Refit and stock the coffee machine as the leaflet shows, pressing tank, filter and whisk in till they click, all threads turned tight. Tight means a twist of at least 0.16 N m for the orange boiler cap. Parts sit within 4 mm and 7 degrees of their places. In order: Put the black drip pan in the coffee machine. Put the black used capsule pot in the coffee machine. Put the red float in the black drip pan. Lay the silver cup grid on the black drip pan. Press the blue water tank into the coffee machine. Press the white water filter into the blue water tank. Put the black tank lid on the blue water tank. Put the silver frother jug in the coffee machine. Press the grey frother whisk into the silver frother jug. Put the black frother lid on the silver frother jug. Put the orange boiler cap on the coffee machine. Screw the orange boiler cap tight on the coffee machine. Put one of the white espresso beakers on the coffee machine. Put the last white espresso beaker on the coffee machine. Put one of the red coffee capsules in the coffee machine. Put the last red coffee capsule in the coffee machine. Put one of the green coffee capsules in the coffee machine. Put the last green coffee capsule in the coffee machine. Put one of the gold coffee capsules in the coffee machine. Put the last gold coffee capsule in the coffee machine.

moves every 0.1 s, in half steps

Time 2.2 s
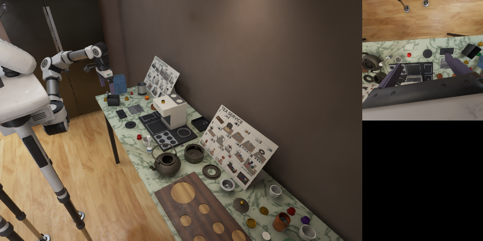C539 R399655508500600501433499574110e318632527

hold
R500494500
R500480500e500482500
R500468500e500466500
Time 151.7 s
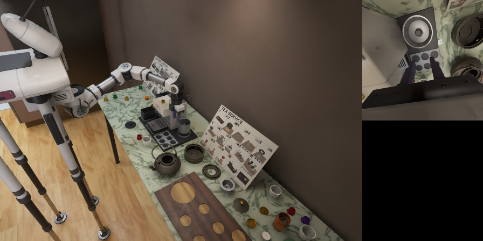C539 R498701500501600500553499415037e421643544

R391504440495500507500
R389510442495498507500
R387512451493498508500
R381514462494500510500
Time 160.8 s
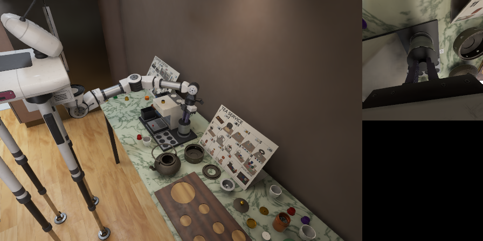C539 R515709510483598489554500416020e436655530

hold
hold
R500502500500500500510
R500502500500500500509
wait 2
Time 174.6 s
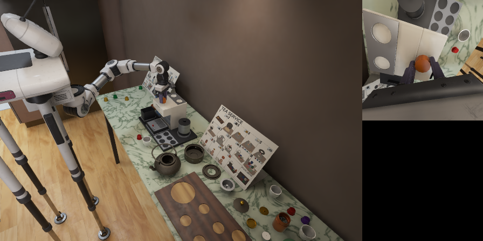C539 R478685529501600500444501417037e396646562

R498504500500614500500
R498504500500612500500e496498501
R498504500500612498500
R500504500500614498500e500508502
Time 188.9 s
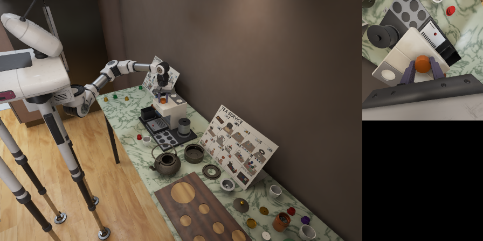C539 R478686529500600499400500508037e396647562

R498500500500622500500
R498500500500622500500e498498500
R498500500500620500500e498492498
R498500500500614500500
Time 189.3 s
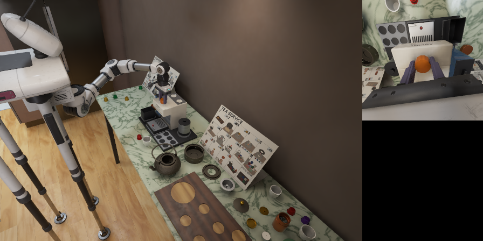C539 R478686529499600500443500582037e396646562

R498500502500602500500
R498500500500584500500
R498500500500562500500
R500500500500538500500
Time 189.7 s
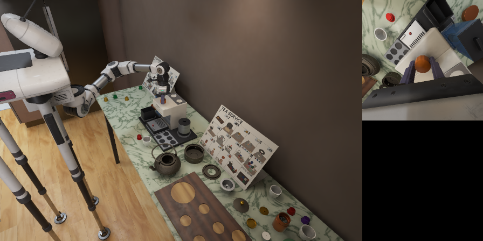C539 R478686530499600501502499600037e397649563

R500500500500516500500
hold
hold
R498500500500500500510
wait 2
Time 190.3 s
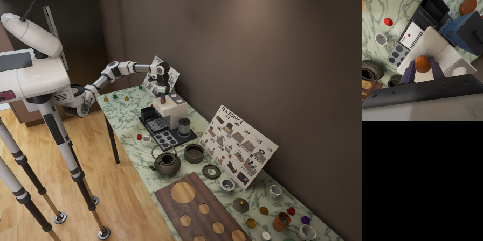C539 R478686530500600501509499600037e397649563

hold
R500500500498496500500
R502500500498480500500
R502500500500460500500
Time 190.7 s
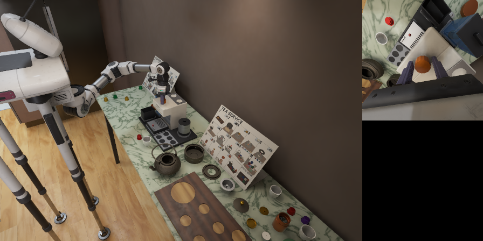C539 R478686530499600500503500600047e397649563

R500500500502436500500
R500500500500414500500
R500500500500396500500
R500500500500386500500
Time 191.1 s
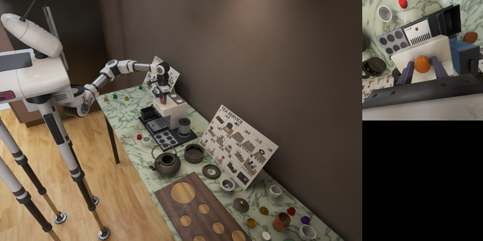C539 R478686530500600500447500585047e396646562

R500500498500382500500
R502498498498380500500
R500500500498378500500
R500500502500378500500
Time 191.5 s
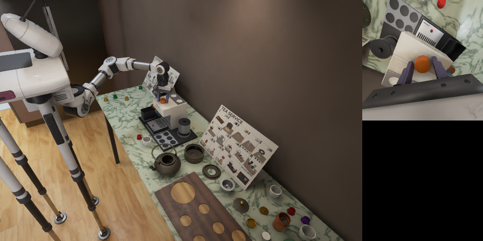C539 R478686529500600499401500513047e394640561

R500500502500380500500
R502498500498380500500e498492498
R500500500498380500500
R500502500500380500500e500506502
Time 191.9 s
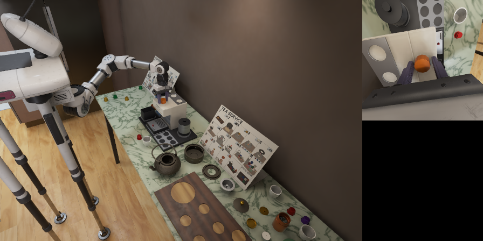C539 R478686529501600498420500440047e393637560

R500500500500378502500
R502500500500378500500e504506501
R500498502500380500500e498502502
R500500500500380500500e500504502
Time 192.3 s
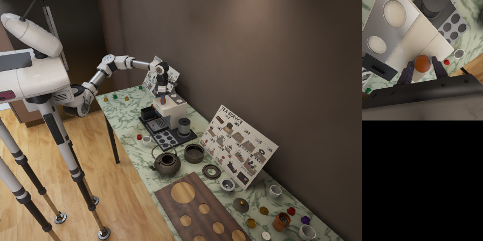C539 R478686529502600500507500400047e393637561

R500500502500378502500e498500500
R500500500500378500500e500496498
R500500500500380500500e500500500
R498500500500382500500
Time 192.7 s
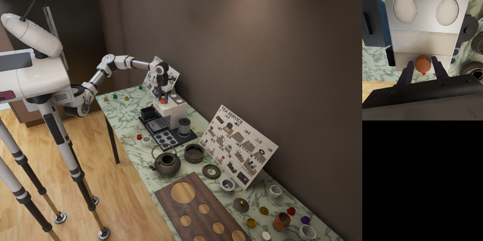C539 R478686530502600501582499443047e393637560

R500500500498394500500e504506501
R500500500500410500500e505512503
R500502500500432502500
R500500500500454502500
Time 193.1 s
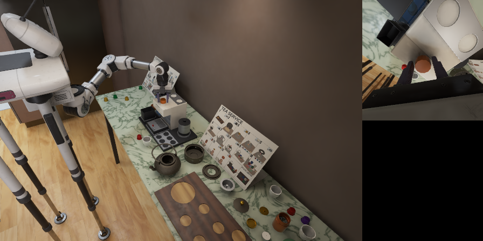C539 R478686530501600501600499506047e393637560

R500498500500476500500
hold
hold
hold
R500500498500500500483
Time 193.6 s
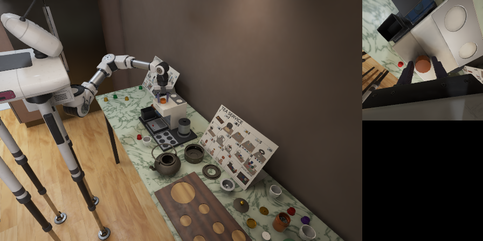C539 R478686530501600502599499517047e393636560

hold
R500500500
hold
hold
hold
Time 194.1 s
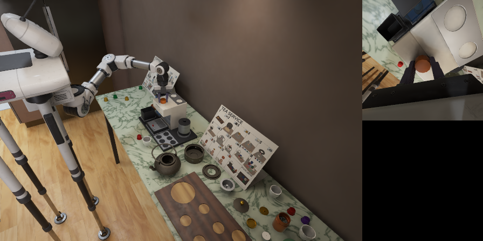C539 R478686530501600502599499517037e393636560

R498500500500504500500
R498500500500520500500
R498500500500540500490
R500502500500566500500
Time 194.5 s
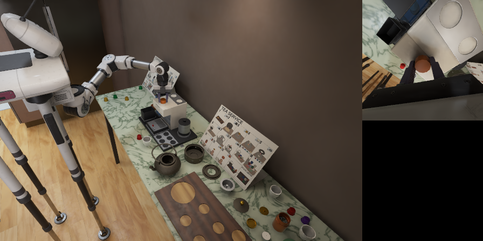C539 R478686530501600501600499503037e393637560

R500502500500586500500
R500502500500600500500
R500502500500606500500
R500502500500608500500
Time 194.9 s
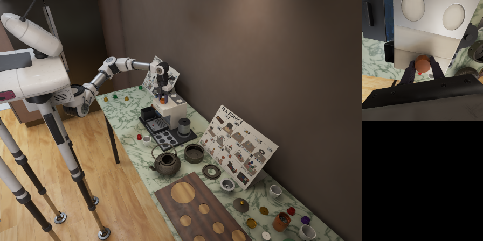C539 R478686530502600501578499438037e395642562

R500502500500608500500
R500502500500608500500
R500502500500608500500
R500502500500608500500e500502500
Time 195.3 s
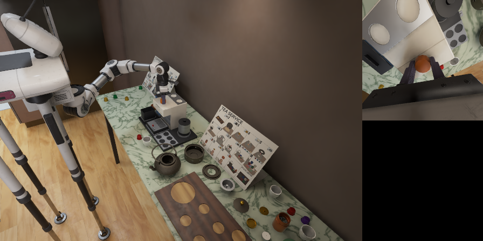C539 R478686530501600500511500401037e396647563

R500502500500608500500
R500502500500610500500
R500502500500610500500e498496500
R500502500500608498500
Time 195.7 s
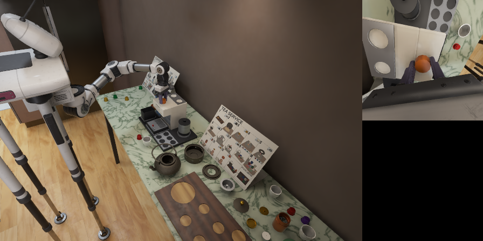C539 R478686529501600500436500423037e396647562

R500502498500608498500
R500502500500608500500e502496498
R500502500500608500500e497486497
R500502500500608500500
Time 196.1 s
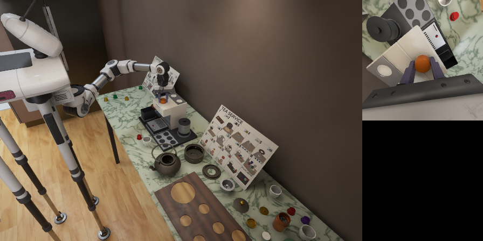C539 R478686529500600499400500492037e396647562

R500502500500610500500e502508502
R500502500500610500500e498492498
R500502500500606500500
R500502500500596500500
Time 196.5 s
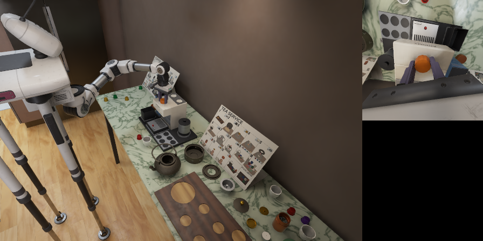C539 R478686529499600500424500565037e397647562

R500502500500586500500e498498500
R500500500500568498500e493480497
R500500500500550500500
R500500500500534500500
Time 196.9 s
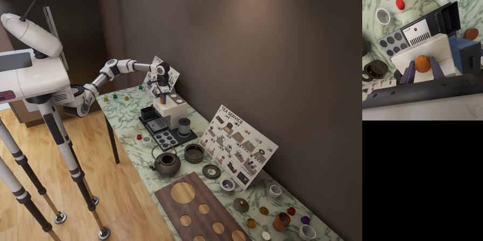C539 R478686529499600501465499594037e396645562

R500500498500524500500
R500500498500514500500
hold
hold
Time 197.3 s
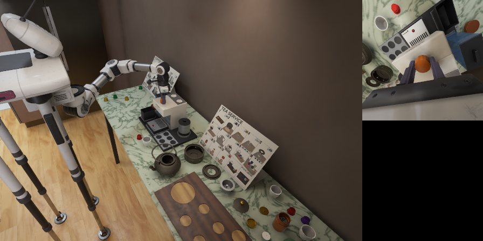C539 R478686529499600501475499597037e396646562

R500500500500502500510
R500500500500502500509
hold
hold
hold
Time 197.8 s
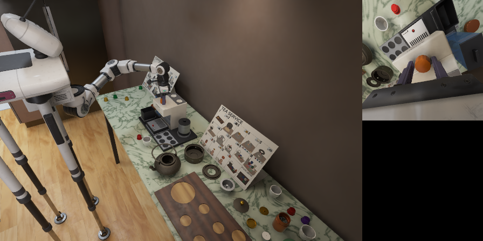C539 R478686529499600501476499597046e397646562

hold
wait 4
R500482500500500500526
R500462500
R497444495
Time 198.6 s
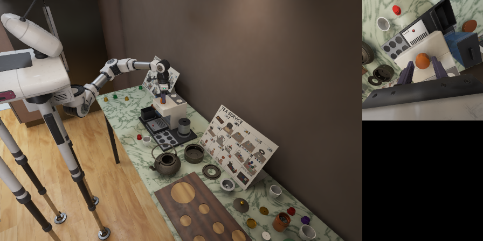C539 R478681529499600501476499597046e397644561

R495442487
R486458472
R478480454500498500500
R467508433
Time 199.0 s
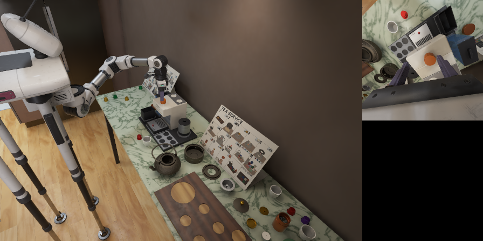C539 R474674522500600501475499597072e397639560

R458532417500498498500
R454550408500496498500e497504503
R454562408e504506501
R454574410498496500500
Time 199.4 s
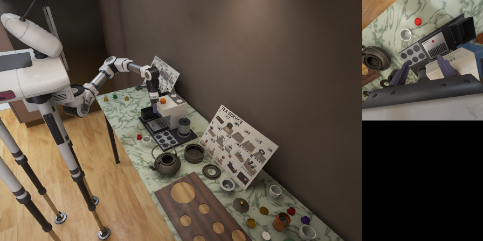C539 R465685503501600501473499596072e396640560

R457584415498494500500
R461592424
R465598434498496500500
R475600450
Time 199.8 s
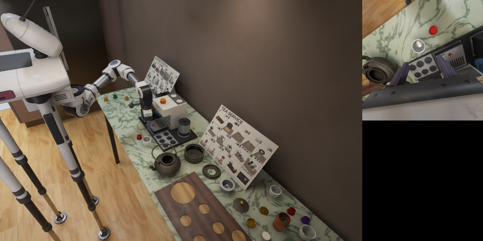C539 R457705488501600501470499595072e402645559

R483594467
R490576484
R494552493
R500530498
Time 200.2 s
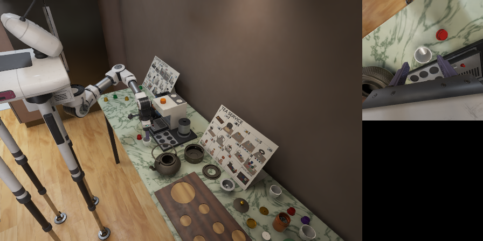C539 R455720484501600500469500595072e405652559

R500518498
hold
R500504500
hold
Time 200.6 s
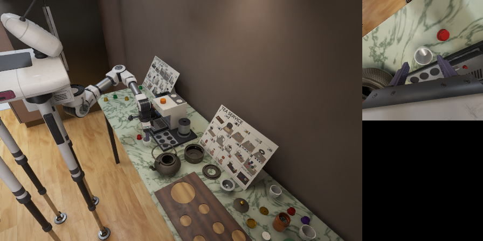C539 R455722484501600500469500595072e406654559

hold
hold
R498512502
R499528504
R498542502
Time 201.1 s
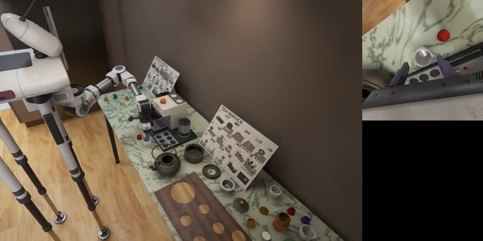C539 R455724485501600500470500595072e406655559

R498548502
R500542500
R500530500
R500518500
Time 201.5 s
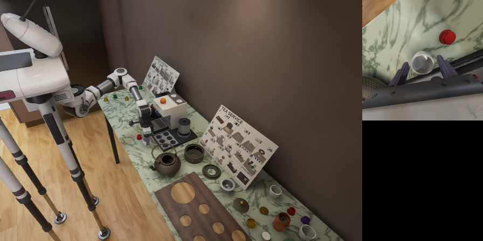C539 R455733485501600500469500595072e407659559

R500510500
R500506500
hold
hold
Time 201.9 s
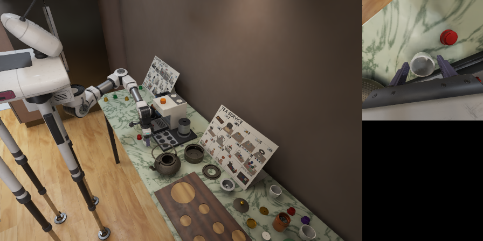C539 R455735485501600500469500595072e407660559

hold
R500500500502498500477
hold
R500500500500500500500
hold
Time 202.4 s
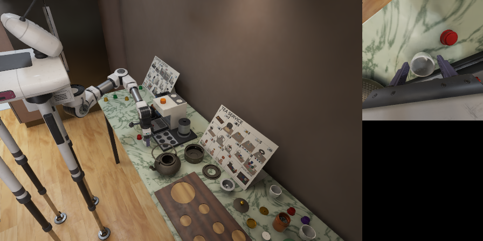C539 R455735485501600501469499595071e407660559

hold
hold
hold
hold
R500500500500500500494
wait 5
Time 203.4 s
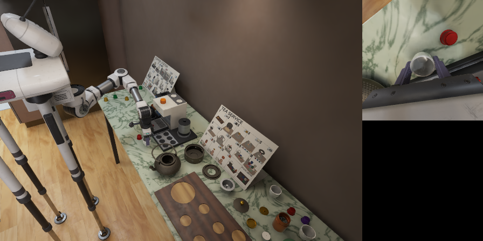C539 R455735485501600501469499595054e407660559

R500482500
R500460502
R503432503
R506410507500498500500
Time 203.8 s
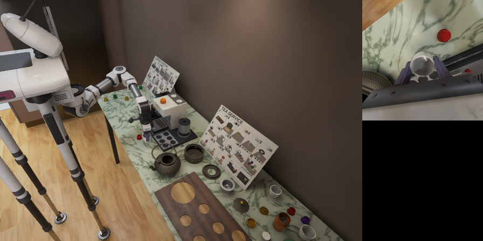C539 R455727485501600501469500595054e406656559

R507392513500496500500
R510384520500494500500
R518382529500494500500
R524386538500492500500
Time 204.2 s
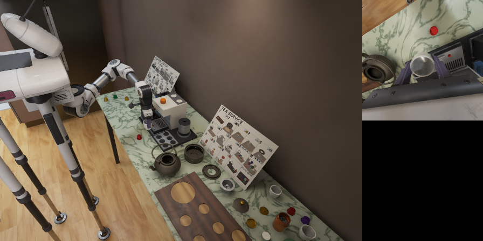C539 R458699490501600501465500594054e401645559

R529392549500490500500
R535400558500490500500
R541410569500490500500
R547418578500488500500
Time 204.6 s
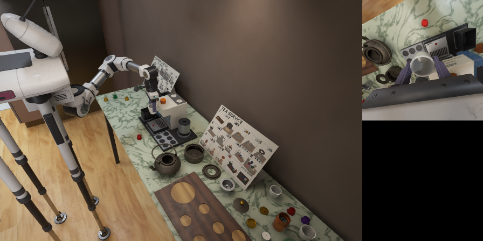C539 R466679503501600500458500591054e396637559

R551430587500488500500
R555442595502490500500
R558454598502490500500
R561464601502490500500
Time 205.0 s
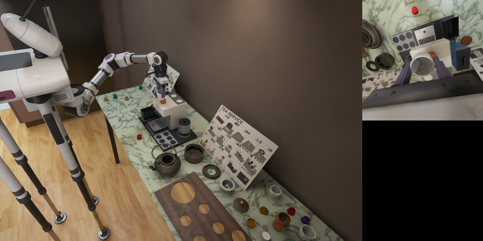C539 R477666523501600500451501587054e397634557

R563474603502490500500
R561484601502492500500
R557500592502494498500
R548518582502496498500
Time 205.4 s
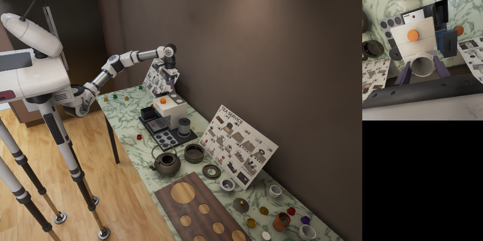C539 R489664543501600499446501584054e404635554

R538540563
R528554543
R518556525
R508546510
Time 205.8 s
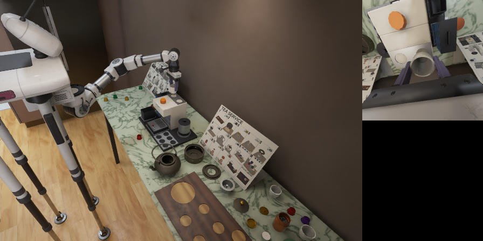C539 R495674552501600500446501584054e407640554

R503532503
R500518500
R500508500
hold
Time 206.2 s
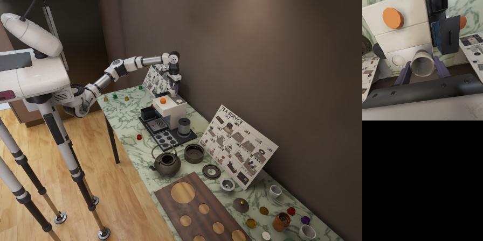C539 R495678552501600500446501584054e407643555

hold
R500500500
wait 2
R500502498
R499504496500498502500
R499506496
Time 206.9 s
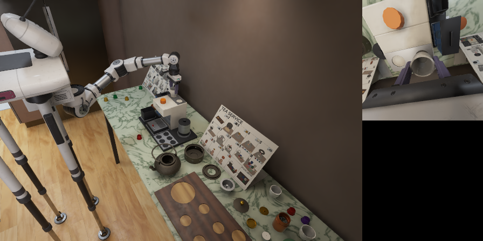C539 R495678552501600500446500584054e407643555

R500508498500500502500
R500510498
R500510500
R500508500
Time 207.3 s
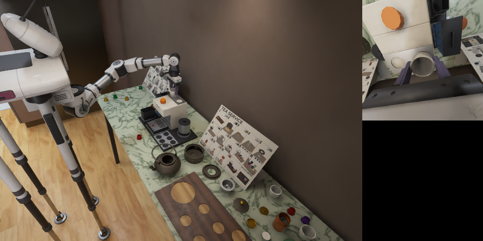C539 R495680551500600501446500584054e407644555

hold
hold
R500502500500500500510
R500502500500500500509
hold
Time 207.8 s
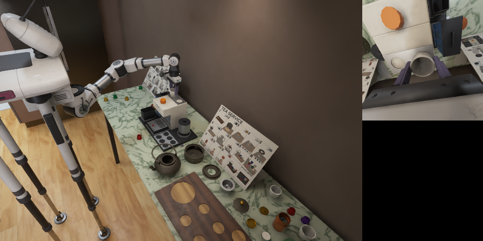C539 R495680551500600501446499584062e407644556

hold
hold
hold
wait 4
R500484500500500500509
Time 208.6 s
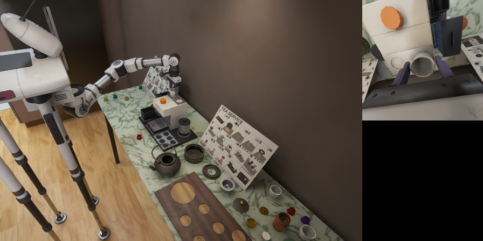C539 R495680551500600501446500584063e407644556

R500468500
R501454496
R503448487
R509452467502500498500
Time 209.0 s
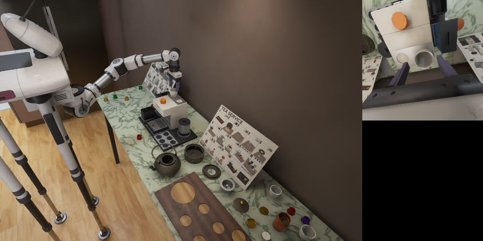C539 R495671549500600501446500584072e408640553

R517462445503500495500
R524470423503500495500
R529476408503500493500
R528482410505500493500
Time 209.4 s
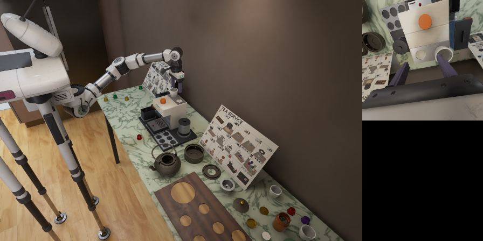C539 R500664532505600503446500584072e413636548

R524490423503500495500
R516494443502500498500
R512496461
R507498476
